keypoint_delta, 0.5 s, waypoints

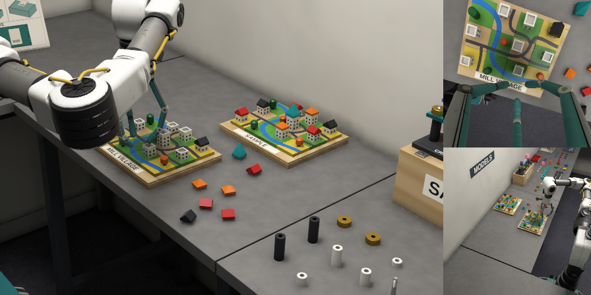R -175 746 1398, -1 100 0, 45 1 -89, 37, tips 0 -25 200, 22 13 200, -22 12 200. Base. Camera 833, 1 48 88, 100 -1 0

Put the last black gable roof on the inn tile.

R613540314519500509480499488t500500500i500500500m499500500 B500500500
